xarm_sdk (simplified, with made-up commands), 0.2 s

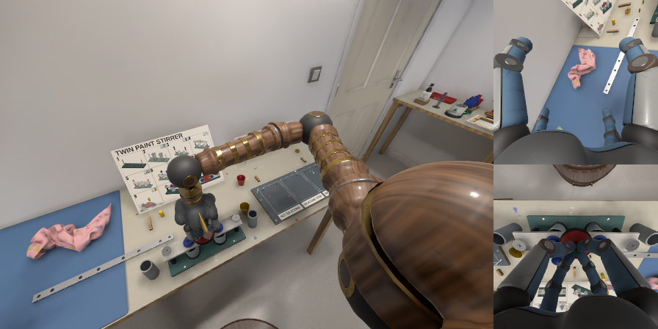R 471 -63 141, 0 0 -100, 70 71 0, 11, tips 0 -14 178, 15 1 178, 0 17 178, -15 1 178. L 556 537 309, 66 -53 -54, -56 -82 12, 195, tips 0 110 179, 110 0 179, 0 -110 179, -110 0 179. Base. Camera 108 -37 756, 64 -35 -68, -48 -88 0
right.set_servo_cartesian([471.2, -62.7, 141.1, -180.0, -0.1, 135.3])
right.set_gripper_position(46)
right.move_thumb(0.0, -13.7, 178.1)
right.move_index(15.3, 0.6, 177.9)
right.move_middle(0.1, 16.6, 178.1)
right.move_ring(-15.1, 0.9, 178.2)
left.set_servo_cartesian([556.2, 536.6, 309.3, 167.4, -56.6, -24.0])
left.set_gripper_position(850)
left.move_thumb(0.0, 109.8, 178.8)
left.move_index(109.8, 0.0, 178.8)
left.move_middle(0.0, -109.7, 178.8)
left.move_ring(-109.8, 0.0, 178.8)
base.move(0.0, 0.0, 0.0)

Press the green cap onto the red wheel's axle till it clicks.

right.set_servo_cartesian([471.3, -63.5, 142.8, -179.9, 0.0, 135.2])
right.set_gripper_position(0)
right.move_thumb(0.0, 6.4, 165.4)
right.move_index(-12.7, 0.2, 158.4)
right.move_middle(0.1, -12.9, 158.1)
right.move_ring(13.4, 0.0, 158.1)
left.set_servo_cartesian([555.8, 536.6, 309.7, 167.4, -56.7, -24.0])
left.move_index(109.9, 0.0, 178.8)
left.move_middle(0.0, -109.9, 178.8)
left.move_ring(-109.9, 0.0, 178.8)
base.move(0.0, -0.1, 0.0)
